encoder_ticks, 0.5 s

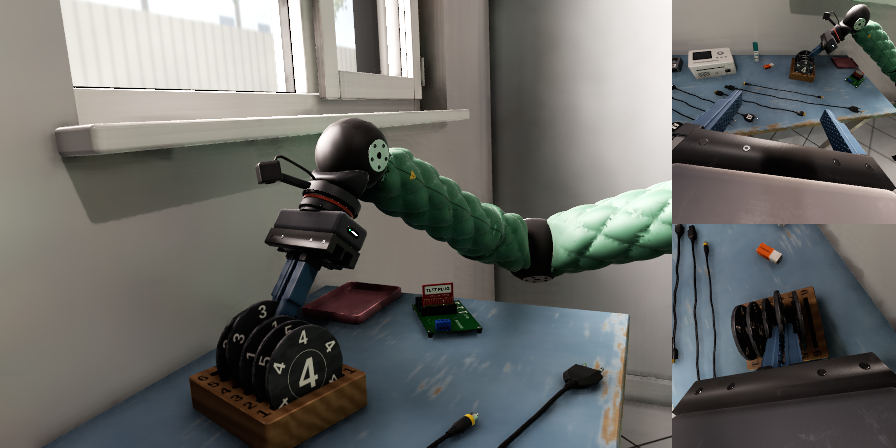R joints 39 62 -21 111 -106 77 5, 787 -437 94, 55 31 -78, 46 -89 -3, 4. L joints 50 28 -23 132 -113 80 6, 655 34 263, 47 -79 -40, -88 -47 -10, 110. Torso joints 483. Camera 863 120 292, -25 -95 -18, -96 27 -7
2491,2749,1808,3316,837,2928,2109,4,2615,2366,1782,3548,757,2956,2116,110,483

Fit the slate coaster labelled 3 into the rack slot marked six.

2594,2740,1808,3289,878,3005,2111,0,2615,2366,1782,3548,757,2956,2116,110,483
